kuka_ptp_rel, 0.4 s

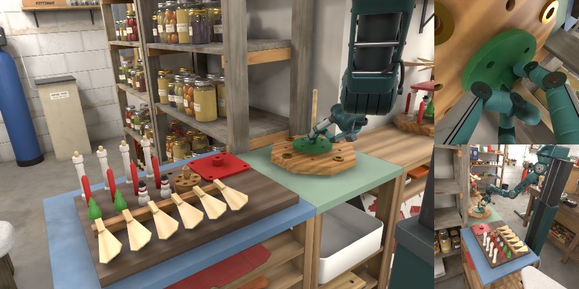R joints 44 28 69 5 -96 -75, 508 -252 867, 60 38 -70, 60 36 71, 31, tips 0 29 106, 16 9 156, -20 11 157. Torso joints 732. Base. Camera -216 317 1213, 88 -30 -36, -35 -94 -6

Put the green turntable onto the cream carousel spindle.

PTP_REL {A1 0.00, A2 0.12, A3 -0.27, A4 0.00, A5 0.14, A6 -0.01}
GRIP(38.8)
SET_index({index_x 11.2, index_y 6.0, index_z 2.3})
SET_middle({middle_x -12.5, middle_y 6.3, middle_z 2.2})
